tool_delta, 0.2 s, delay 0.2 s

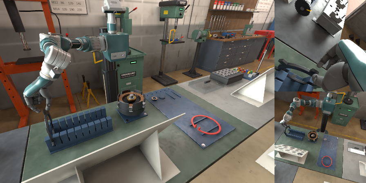R -385 340 448, 0 100 0, -87 0 -49, 7, tips 15 31 124, 15 63 125, 6 43 74, -10 40 66, -21 39 59. Base. Camera 524, 1 49 87, 100 -2 0

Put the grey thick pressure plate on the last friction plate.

R500500532500500500499t500501500i500500500m500500500r500500500l499500500 B500500500
